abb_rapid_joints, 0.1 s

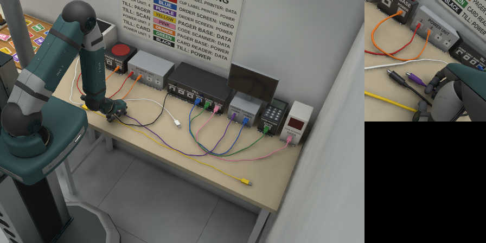R joints -81 45 139 -41 10, 102 396 846, -10 3 -99, 29 96 0, 9, tips 18 30 106, 18 64 108, 7 43 74. Torso joints 712. Base. Camera 775 -483 2039, -26 62 -74, 89 45 6
MoveAbsJ [-81.0,45.2,138.6,-41.0,9.5], vmax, fine, tool0;
g_MoveTo 8.6;
Set_thumb [17.5,30.2,106.2];
Set_index [17.6,64.3,107.6];
Set_middle [6.6,43.3,74.3];
Set_torso [711.7];
Set_base [0.0,0.0,0.0];

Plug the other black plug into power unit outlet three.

MoveAbsJ [-81.2,45.6,138.5,-41.3,9.7], vmax, fine, tool0;
g_MoveTo 8.7;
Set_thumb [17.7,30.0,106.6];
Set_index [17.4,64.3,107.8];
Set_middle [6.6,43.3,74.4];
